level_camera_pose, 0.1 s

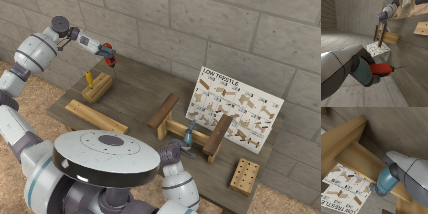R 112 1123 807, 44 -17 88, 7 99 15, 25, tips 21 28 150, 29 81 151, 7 66 151. L -306 890 1115, 55 71 44, -70 11 70, 35, tips 22 -28 154, 28 -83 154, 6 -83 153. Base. Camera 1222, -3 77 64, 100 4 0
R528781452544483588507599515025t500500500i500500500m500500500 L423723529555571544430511570035t500500500i500500500m500500500 B500500500

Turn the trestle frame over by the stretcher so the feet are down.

R528781452544484588508599515010t503543486i500485497m500490496 L414726537555571544430510570020t507447478i501532487m501515494
